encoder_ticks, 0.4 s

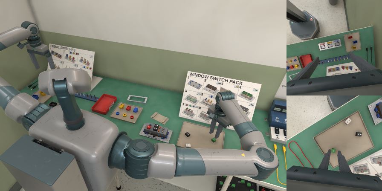R joints 75 68 -75 104 85 -93 69, 550 -462 67, -1 0 -100, 56 83 0, 29. L joints 1 112 9 101 113 -95 13, 436 587 301, 0 0 -100, 0 100 0, 128. Torso joints 661. Base. Camera -295 -442 992, 69 34 -64, 42 -91 -3
2900,2826,1199,3227,3017,995,2829,29,2056,3322,2148,3195,3339,972,2199,128,661,0,0,2048

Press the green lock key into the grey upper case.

2890,2828,1194,3219,3002,1008,2825,29,2056,3322,2148,3195,3339,972,2200,128,661,0,0,2048
